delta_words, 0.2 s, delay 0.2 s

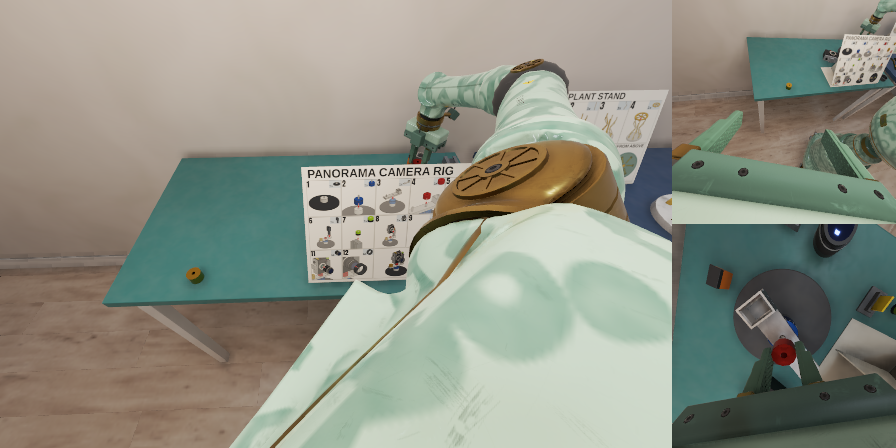R 252 499 659, 1 100 -1, 64 -1 -77, 31. L -542 209 -70, 23 65 72, 94 2 -33, 110. Base. Head -54 50. Camera 633, 0 77 64, 100 0 0

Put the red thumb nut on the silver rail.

R right 4 down 11 away 4 tipaway 1 close 10 L right 0
